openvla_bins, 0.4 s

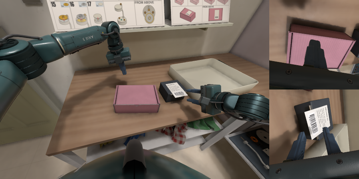R 266 28 481, -32 -10 94, -13 -98 -15, 36. L -57 -97 551, 21 71 67, 98 -17 -13, 0. Base. Head 0 43. Camera 467, 0 -73 -68

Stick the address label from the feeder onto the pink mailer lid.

122 126 148 128 128 128 79 128 128 128 128 128 128 9 128 128 128 128 128
